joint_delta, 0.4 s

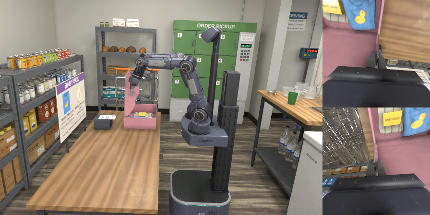R joints 2 26 32 74 -41 77 32, 553 -155 254, 32 -1 -95, 1 100 0, 8. L joints -23 23 -6 76 -24 71 24, 546 160 254, 32 2 -95, -6 100 0, 7. Torso joints 415. Base. Camera 308 1757 666, 2 -95 -30, -100 -3 4

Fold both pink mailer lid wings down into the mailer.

R473515489483488525580501 L478518487480494524579501 B500500500
